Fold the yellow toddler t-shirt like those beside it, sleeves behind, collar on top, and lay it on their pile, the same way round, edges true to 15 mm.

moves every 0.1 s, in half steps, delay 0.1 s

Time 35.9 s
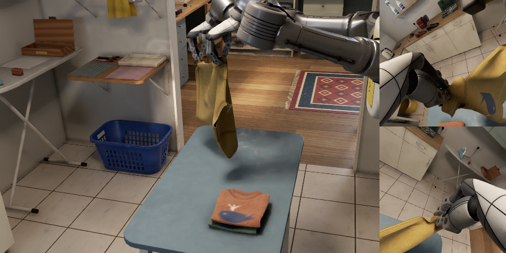C525 R504621667500600500412500548000t517540635i526554636m507555636r489551632e596599704 L521608612500600501600500506000t517460635i526447636m504447635r489449631e545560523

Rt505541479 Lt505461480
Rt505541479 Lt505461480
Rt505541479 Lt505461480
Rt505541479 Lt505461480
Rt505541479 Lt505461480
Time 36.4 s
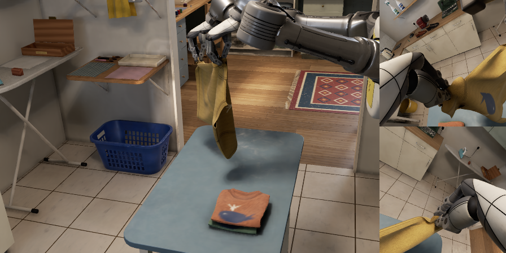C525 R504621667500600500412500548000t517540635i526554636m507555636r489551632e596599704 L521608612500600501600500506000t517460635i526447636m504447635r489449631e545560523

Rt505541479 Lt505461480
Rt505541479 Lt505461480
Rt505541479 Lt505461480
Rt505541479 Lt505461480
Rt505541479 Lt505461480
Rt505541479 Lt505461480
Rt505541479 Lt505461480
Rt505541479 Lt505461480
Rt505541479 Lt505461480
Rt505541479 Lt505461480
Rt505541479 Lt505461480
Rt505541479 Lt505461480
R502496502502502502500t505541479 L500498500500502502500t505461480
R499496506501504504500t505541479 L493496503501504504500t505461480
R494494511503508509500t505541479 L481494507502506511500t505461480
R491492517503512515500t505541479 L470492511503510515500t505461480
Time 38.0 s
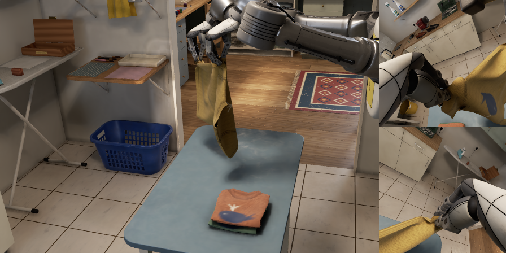C525 R503621668499600501413499549000t517540635i526554636m507555636r489551632e596599704 L520608612499600501600501505000t517460635i526446636m504447635r489449631e545560523

R488492524505516519500t505541479 L461492515505514519500t505461480
R485492528504520521500t505541479 L454492516506518521500t505461480
R481492527504522523500t505541479 L450492518506520523500t505461480
R479492525504520523500t505541479 L448494519504520523500t505462480
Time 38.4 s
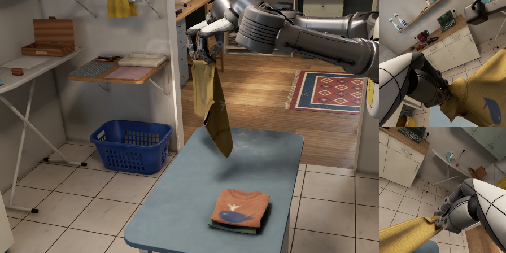C525 R500619673487599504420487558000t517540635i526554636m507555636r489551632e597601705 L512607616487599504599513495000t517459635i526446636m504447635r489449631e544563522

R479496527504518523500t505541479 L448496521504520523500t505462480e494520499
R481498527502518523500t505541479 L448496521504520523500t505462480
R481500527502520523500t505541479 L448498521502520525500t505462480
R477500526502520523500t505541479 L448500521502520525500t505462480
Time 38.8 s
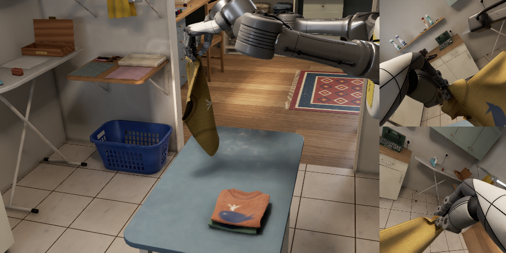C525 R494618679472596509431474568000t517540635i526554636m507555636r489551632e597604705 L500606620473596509594528482000t517459634i526446636m504447635r489449631e543567521

R475502524500518522500t505541479 L445502523502520525500t505462480
R475504524500516524500t505541479e495516491 L445504523502520525500t505462480e491530506
R475506524500516524500t505541479 L445504525500520524500t505462480
R475506524500516524500t505541479 L446506527498520524500t505462480
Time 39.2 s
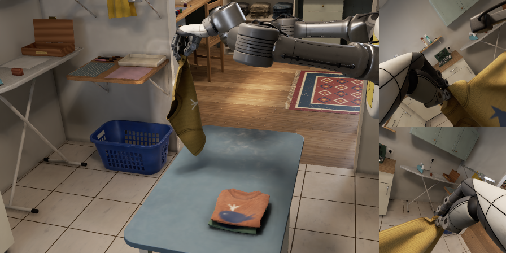C525 R488619685459590514446464576000t517540635i526554636m507555636r489551632e597607704 L487606626459590513585543470000t517459634i526446636m504447635r489449631e541572521

R478508522498514522500t505540479 L449508525498518522500t505462480
R478508520499512518500t505540479 L454510520498516520500t505462480
R485506514498510514500t505540479 L467506514499512516500t505462480
R491502506498506510500t505540479i493477488 L480502511498508512500t505462480
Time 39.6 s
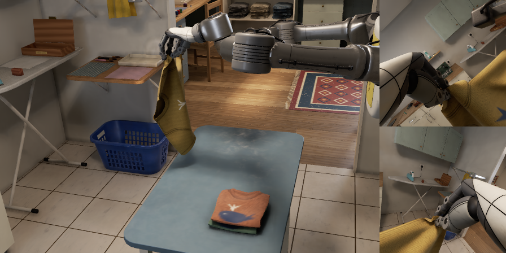C525 R482621690448583518460458581000t517540635i526554636m507555636r489551632e596611702 L476608631448584517573554458000t517459634i526446636m504447635r489449631e540578524

Rt505540479 L493498505t505462480e499506508
Rt505540479 L502498502502502502500t505462480e499504506
R504496501t505540479 Lt505462480e499504504
Rt505540479 L502498498t505462480
